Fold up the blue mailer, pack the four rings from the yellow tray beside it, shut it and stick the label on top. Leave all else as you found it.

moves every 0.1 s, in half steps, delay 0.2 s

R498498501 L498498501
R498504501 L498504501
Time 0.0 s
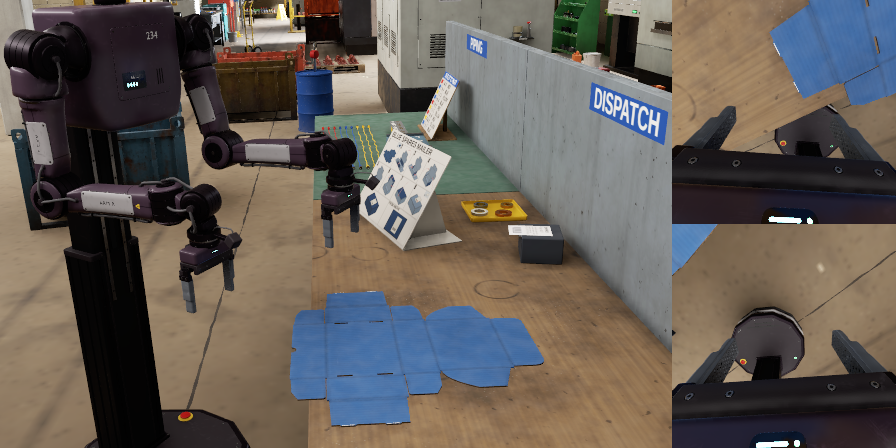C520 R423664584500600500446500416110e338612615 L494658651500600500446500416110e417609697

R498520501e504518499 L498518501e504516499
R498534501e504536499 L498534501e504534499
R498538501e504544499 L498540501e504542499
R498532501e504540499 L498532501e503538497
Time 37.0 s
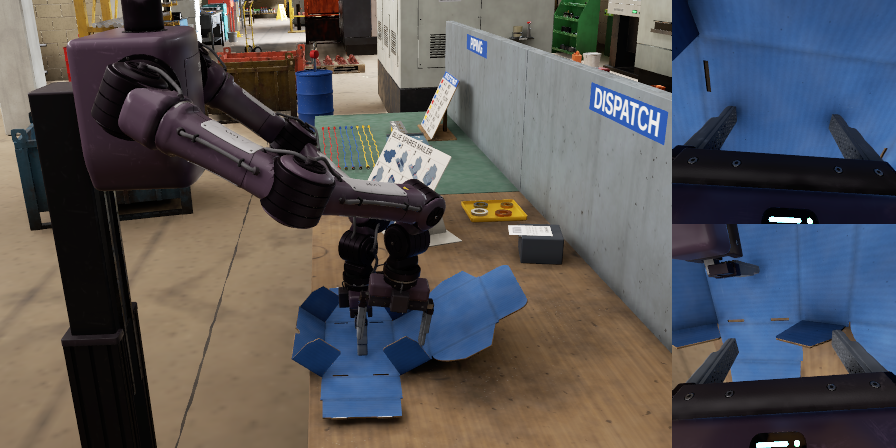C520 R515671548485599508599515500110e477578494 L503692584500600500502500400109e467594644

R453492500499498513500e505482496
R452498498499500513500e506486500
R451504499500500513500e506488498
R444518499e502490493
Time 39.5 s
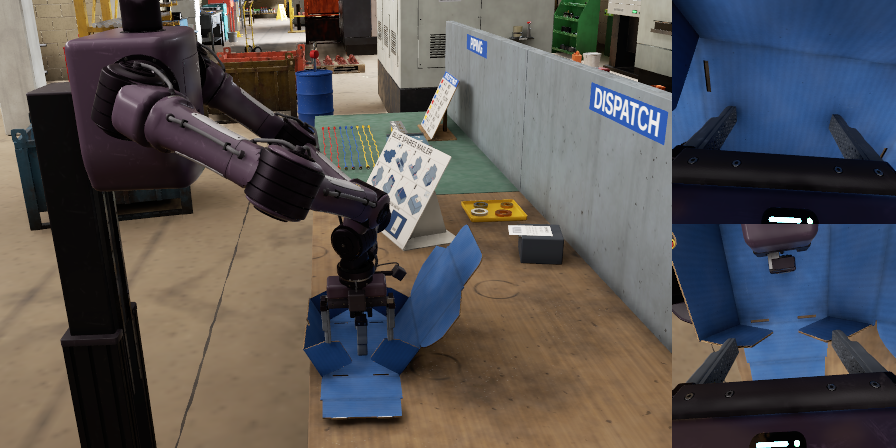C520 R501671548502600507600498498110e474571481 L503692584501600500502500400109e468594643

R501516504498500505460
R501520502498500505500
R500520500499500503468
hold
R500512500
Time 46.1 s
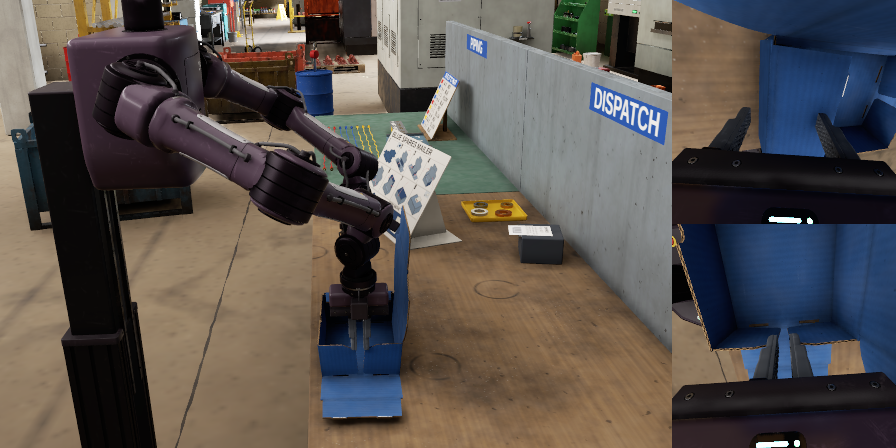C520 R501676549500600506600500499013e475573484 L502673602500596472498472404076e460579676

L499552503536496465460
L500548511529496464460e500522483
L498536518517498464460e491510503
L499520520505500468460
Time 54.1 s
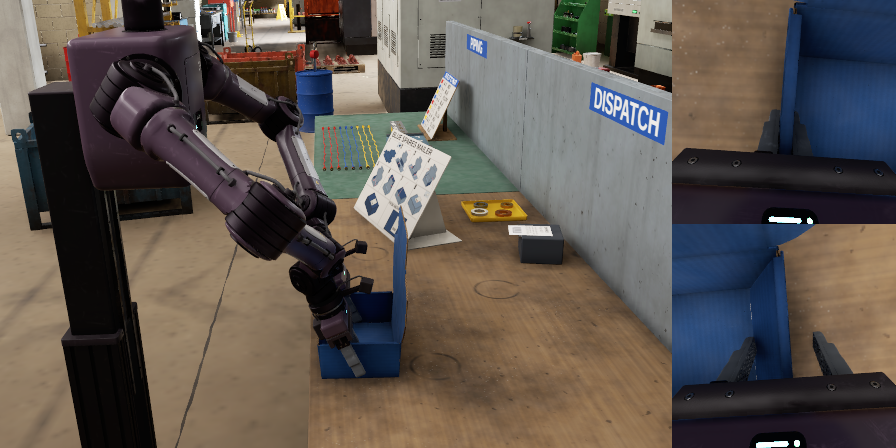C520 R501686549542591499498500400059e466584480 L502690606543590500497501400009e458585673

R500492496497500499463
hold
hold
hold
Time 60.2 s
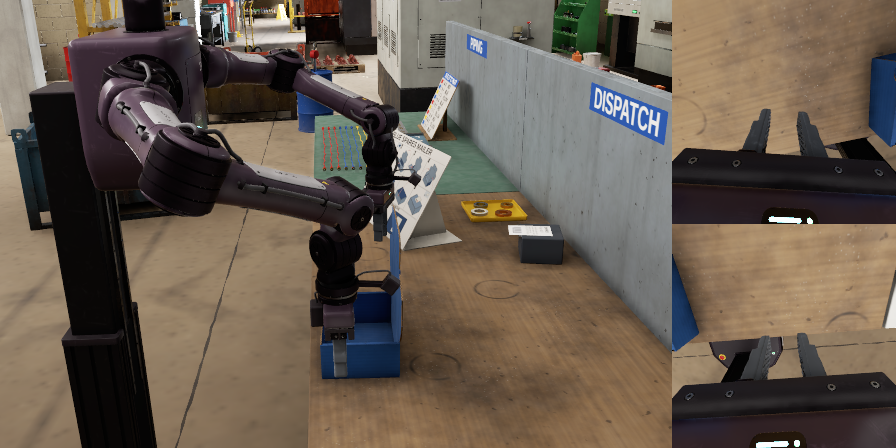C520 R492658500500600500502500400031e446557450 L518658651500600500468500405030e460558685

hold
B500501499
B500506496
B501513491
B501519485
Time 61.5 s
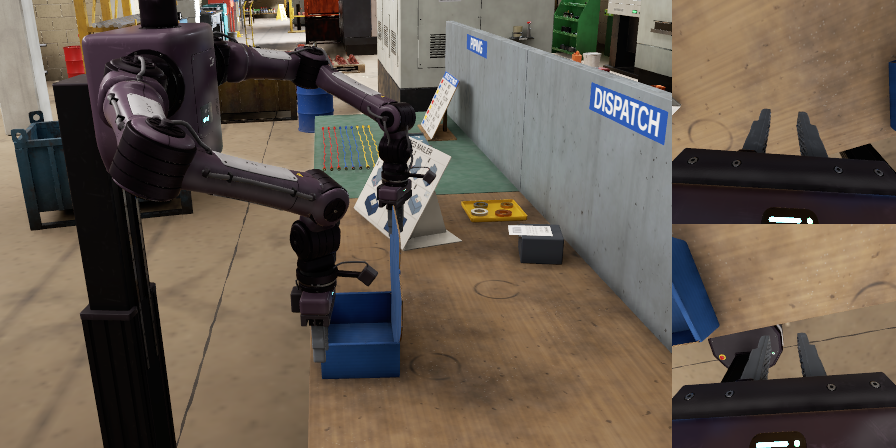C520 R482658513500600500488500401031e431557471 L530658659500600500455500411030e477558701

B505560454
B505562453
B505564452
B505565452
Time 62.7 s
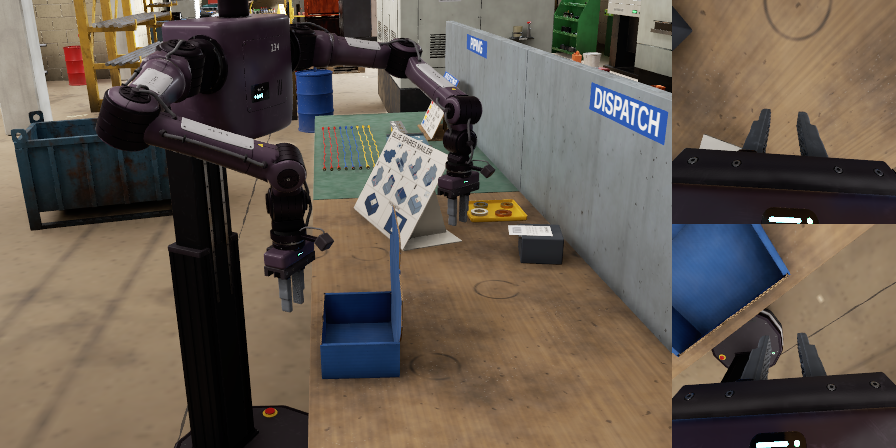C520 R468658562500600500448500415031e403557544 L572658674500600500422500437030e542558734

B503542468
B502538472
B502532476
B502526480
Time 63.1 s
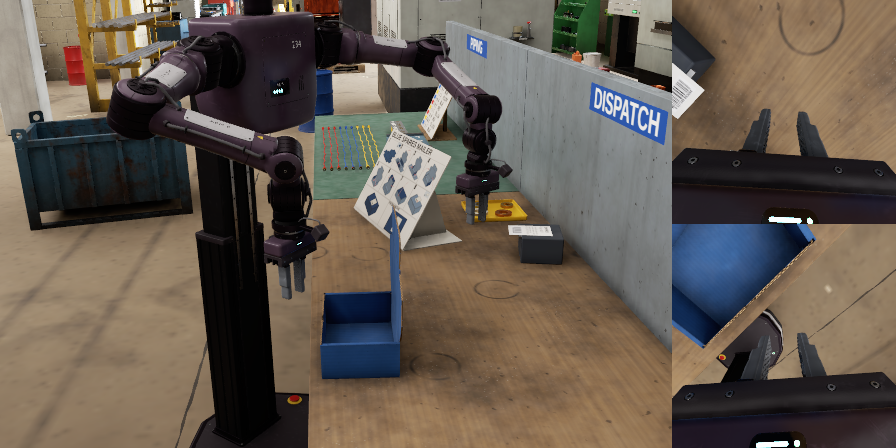C520 R468658575500600500439500421031e401557565 L584658675500600500415499447030e561558738

B501520485
B500513490
B500507495
hold
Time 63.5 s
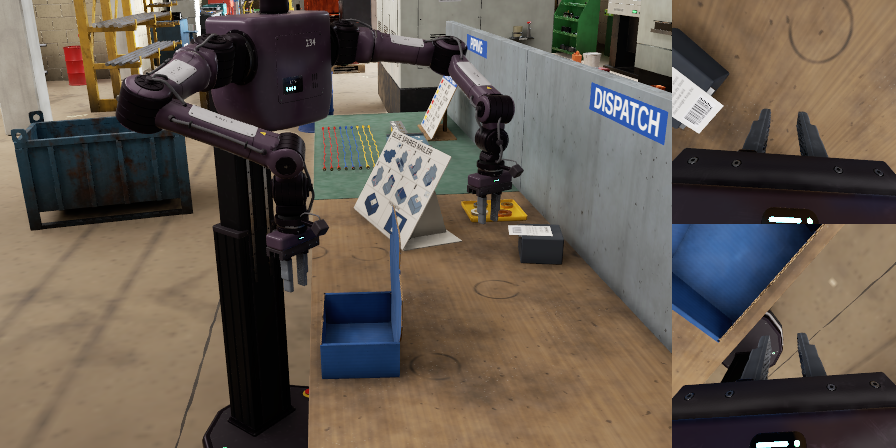C520 R469658583500600500434500425031e401557578 L591658675499600500412499452030e572558740

hold
L498498501
hold
hold
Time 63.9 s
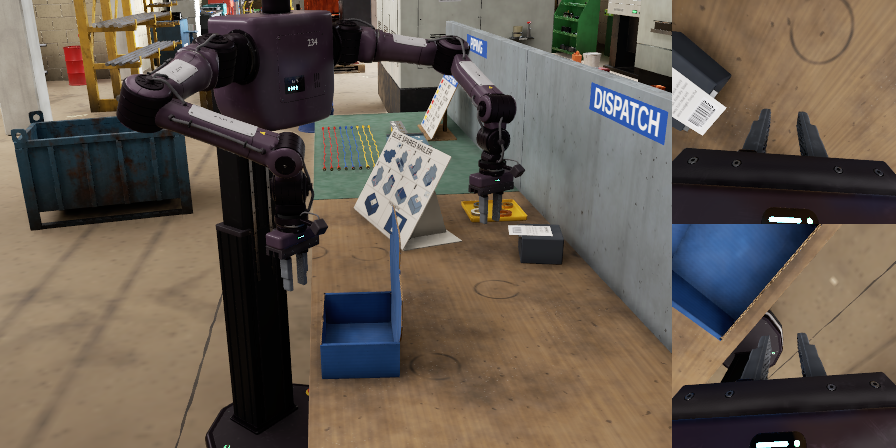C520 R469658583500600500433500426031e402557578 L591658675500600500412500453030e573558740

hold
L511498524500502500532
L524498549500504500500
L537498576500504500500
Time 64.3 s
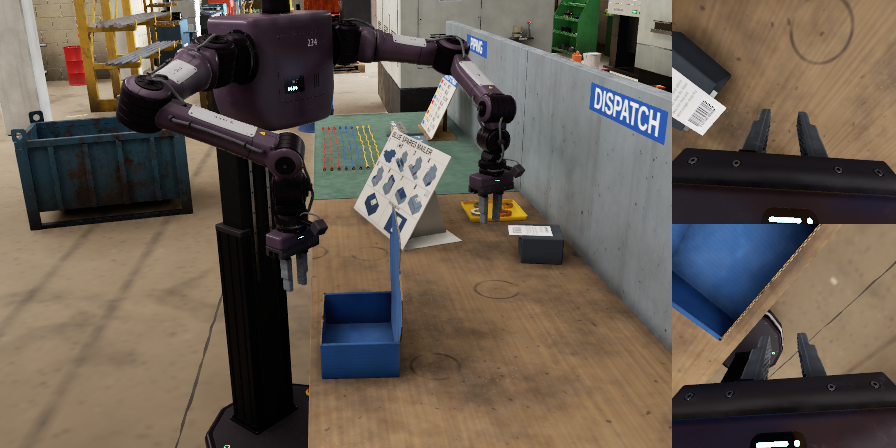C520 R469658583500600500433500426031e402557578 L592658675500600500412500453030e573557741

L547498593500506500500
L552498600500508500500
L550500601500508500500
L546500600499508498500
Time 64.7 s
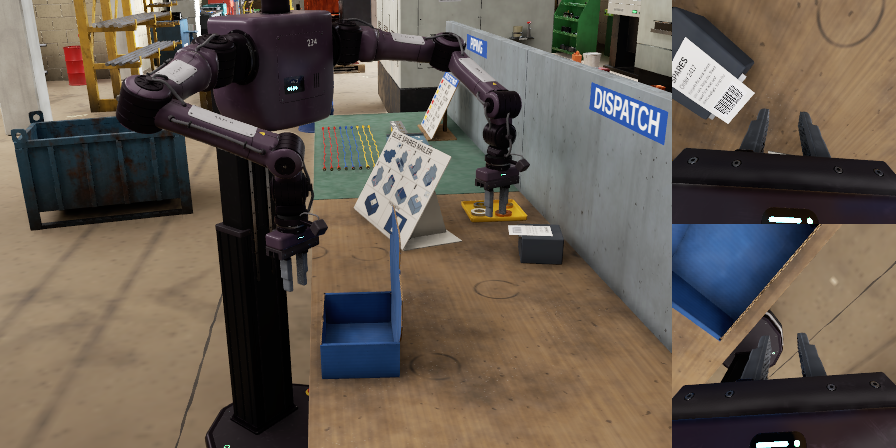C520 R469658583500600500433500426031e402557578 L599658690500600500410500456042e571556750

L542500602499506498500e487486541
L532502605500498500500
L525504608500488500500
L514510612502476499500
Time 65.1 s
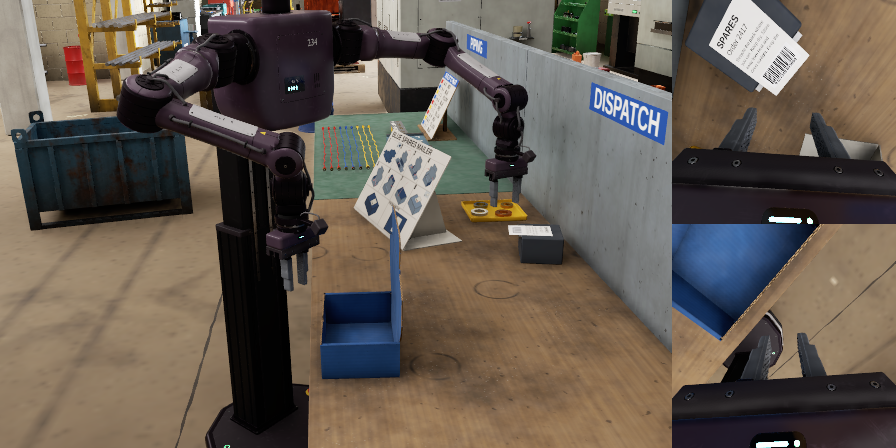C520 R469658583500600500433500426031e402557578 L611658715500600500408500461062e567553765

L505510611499464498500
L496512610500460500500
L491514610500460500500
L489514609500460500500
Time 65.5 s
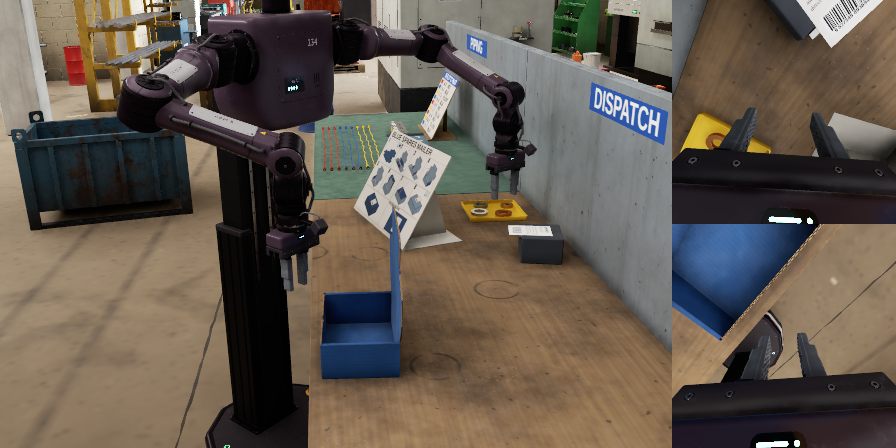C520 R469658583500600500433500426031e402557578 L614660737500600500416500446062e562552774

L489514609500460500500
L489514609502460499500
L487514609502460499500
L487516609499458498500
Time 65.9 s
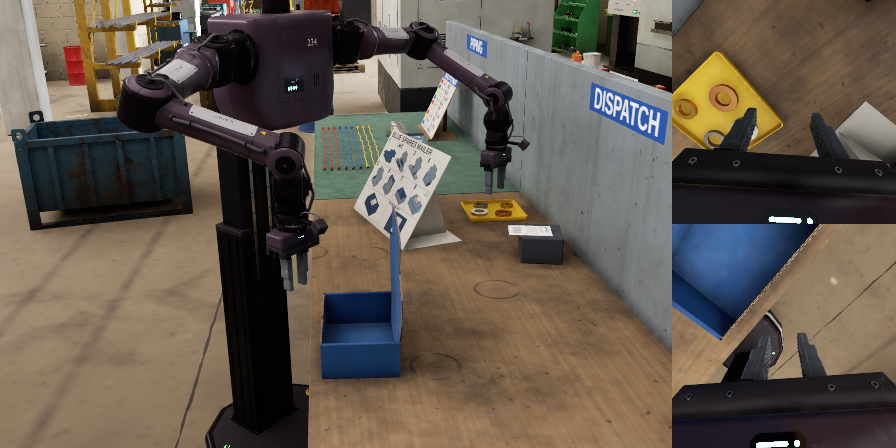C520 R469658583500600500433500426031e402557578 L613664761500600499437499423062e556551782

L488520607499458498500
L489536591500466500500
L490554572500476500500
L495558538
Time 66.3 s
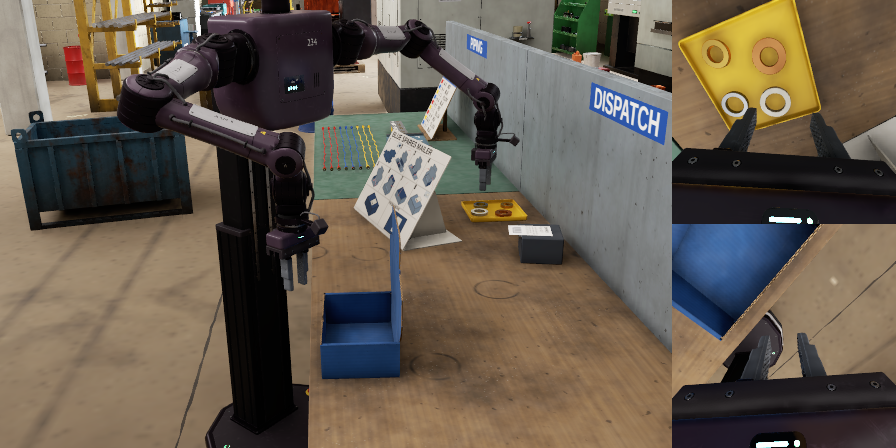C520 R469658583500600500433500426031e402557578 L611668786500600500464500407062e552550786

L498550511502496499500
L497528499
hold
hold
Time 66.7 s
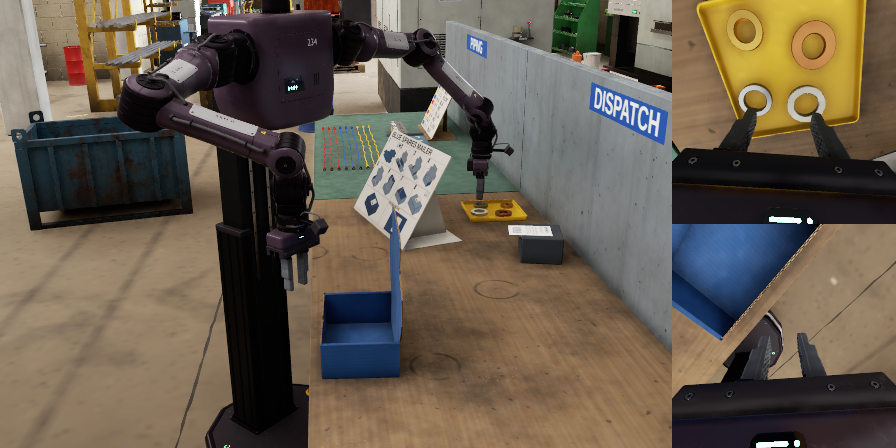C520 R469658583500600500433500426031e402557578 L610681796500600500475500403062e556557780

hold
hold
hold
hold
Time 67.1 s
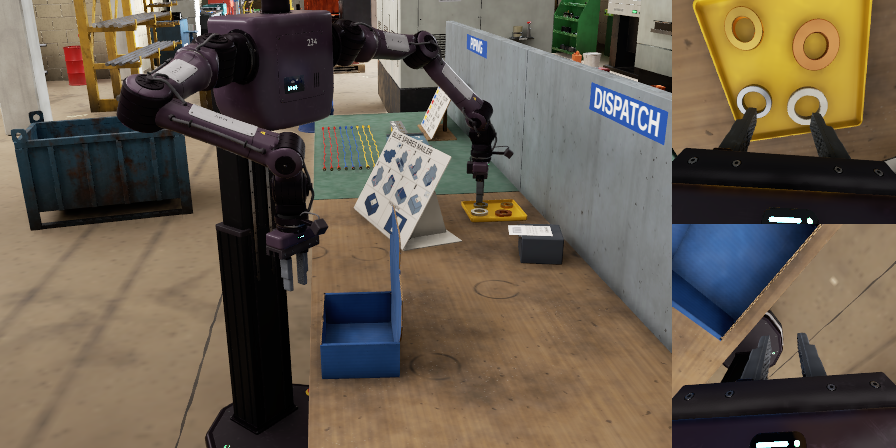C520 R469658583500600500433500426031e402557578 L610682796500600500476500403062e556557780

L497496499
hold
hold
hold
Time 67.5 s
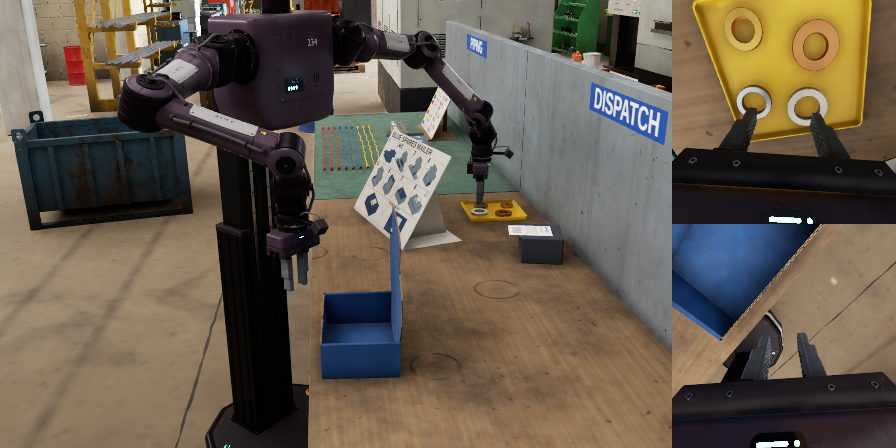C520 R469658583500600500433500426031e402557578 L610682795500600500475500403062e556557780

L499512503500502500500
L502526506500504500500
L501528504
L499524503
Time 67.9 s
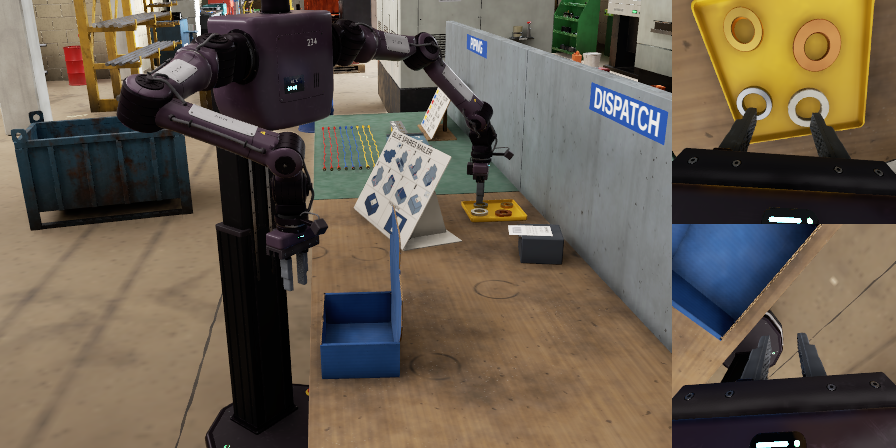C520 R469658583500600500433500426031e402557578 L610684796500600500474500403062e557558779

L496518501
L497512499e505508485
L497510499
L497510499
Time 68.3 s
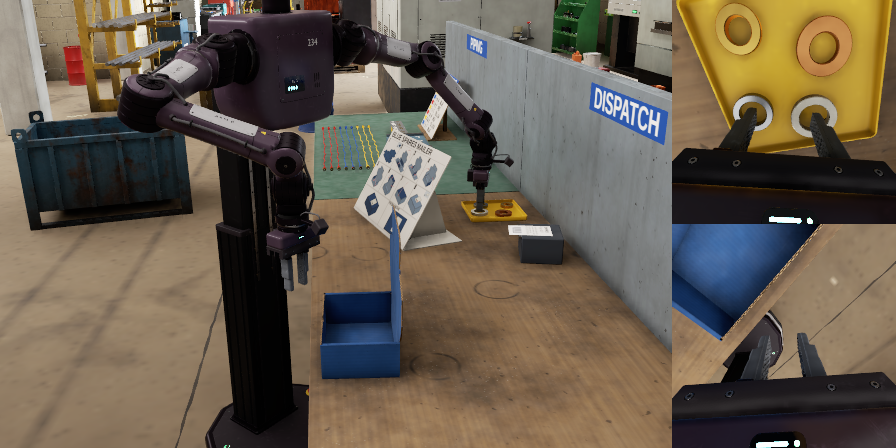C520 R469658583500600500433500426031e402557578 L610689797500600500474500403062e558564776

hold
L498500501
hold
hold
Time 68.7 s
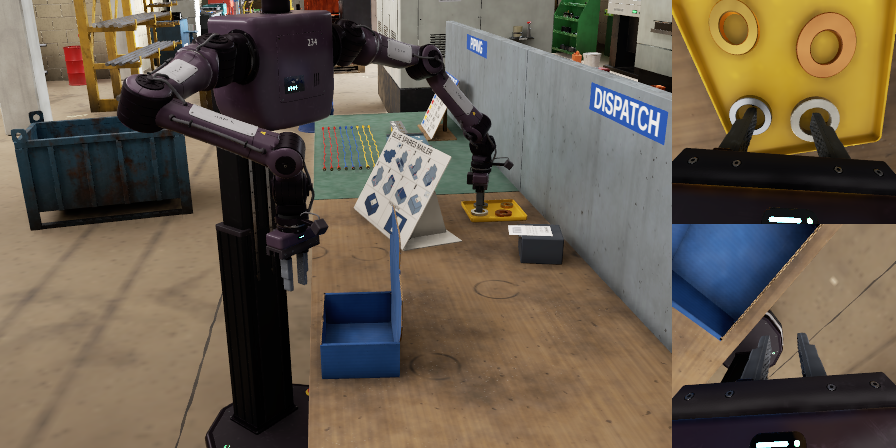C520 R469658583500600500433500426031e402557578 L610691796500600500474500404062e559566774

L497500499500500500460
L497500499500500500460
L497500499499500498460
hold
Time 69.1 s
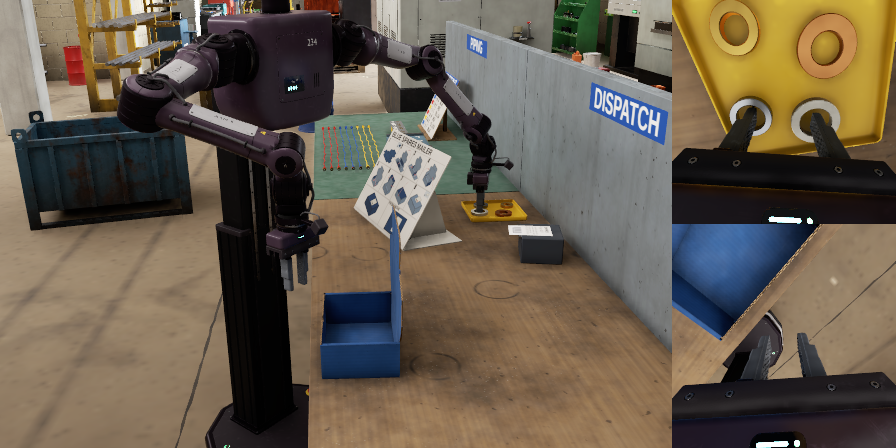C520 R469658583500600500433500426031e402557578 L610691796500600500474500404062e559566774

L496498501500500500500
L496498501500500500460
L497498499500500500460
hold
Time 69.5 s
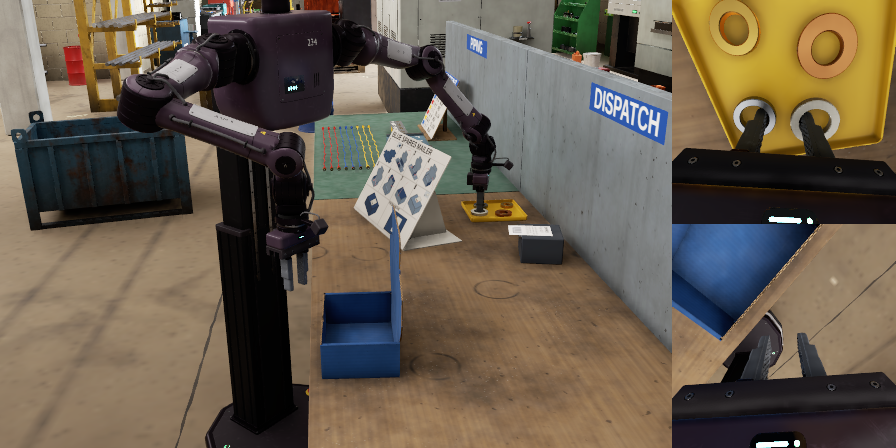C520 R469658583500600500433500426031e402557578 L610691796500600500474500404026e559566774

hold
L498494501
L498472501
L498444501
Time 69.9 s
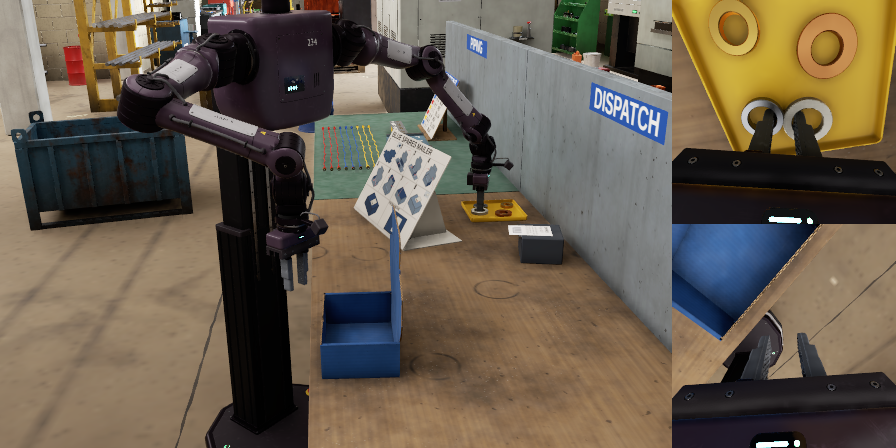C520 R469658583500600500433500426031e402557578 L611691796500600500474500403022e559566774

L499416496
L497402486
L497412458498504501500
L500432430499508503500
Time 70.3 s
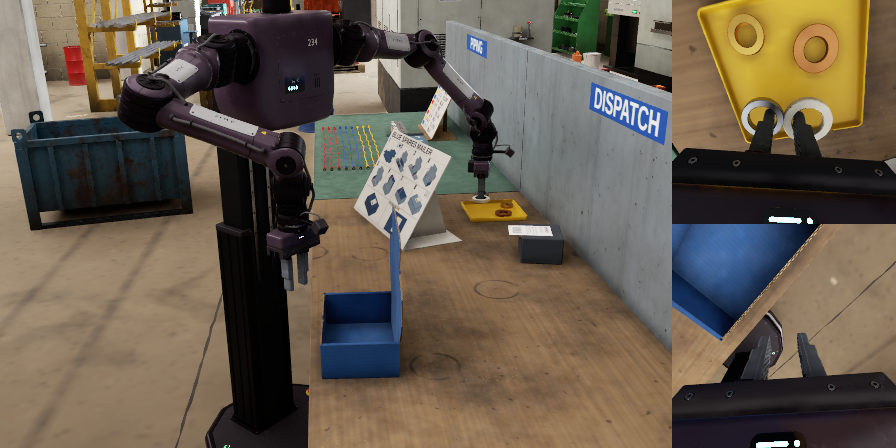C520 R469658583500600500433500426031e402557578 L611675795501600500474500403021e555553783

L505458409501508502500
L507478397500510500500
L507488391500510500500
L507490393500510500500
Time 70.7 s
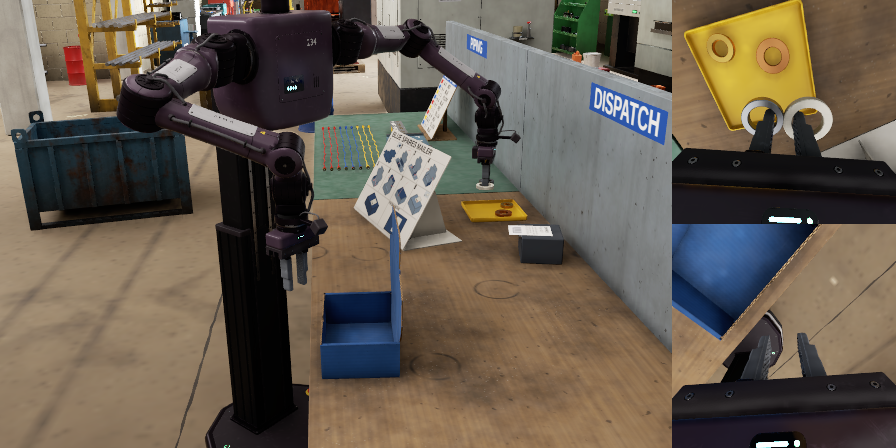C520 R469658583500600500433500426031e402557578 L612665776500600500468500405021e553549785

L506490394500510500500
L504488394500510500500
L504488396500510500500
L504490394500510500500
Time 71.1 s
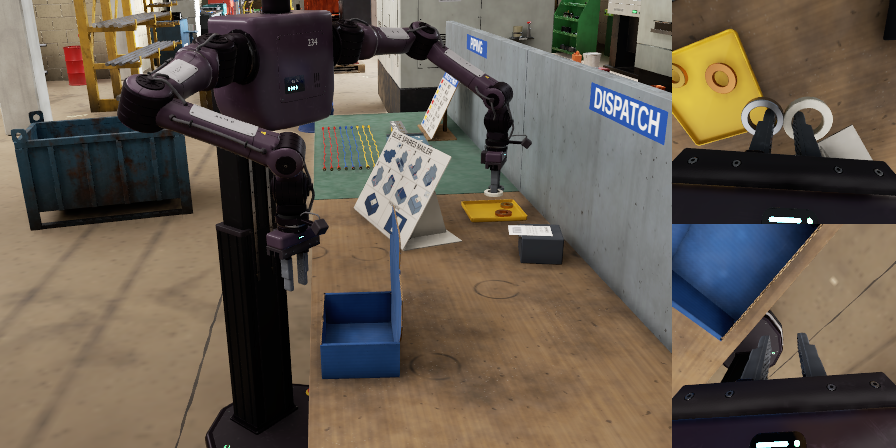C520 R469658583500600500433500426031e402557578 L614663753500600500460500408021e558551779

L504490394500510500500e537506444
L502490395500510500500
L493490394499510498500
L481492396500510500500
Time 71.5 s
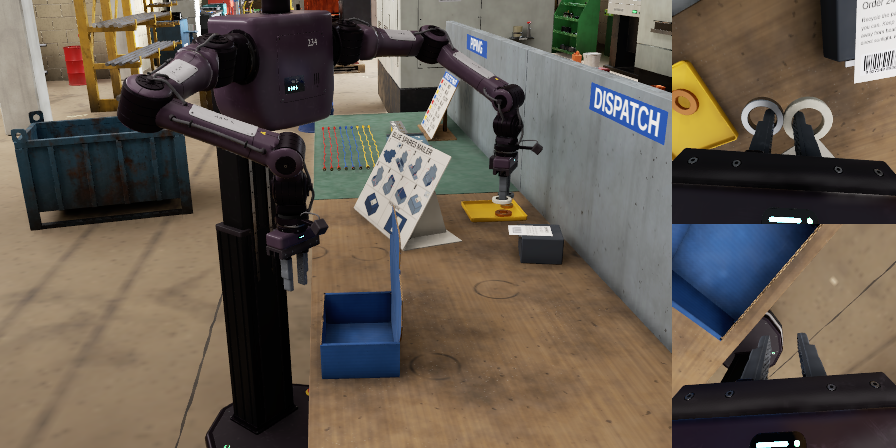C520 R469658583500600500433500426031e402557578 L615662732500600500454500411021e563553771

L470492400500510500500
L458494403500510500500
L447496409500510500500
L437496415500510500500e512504457
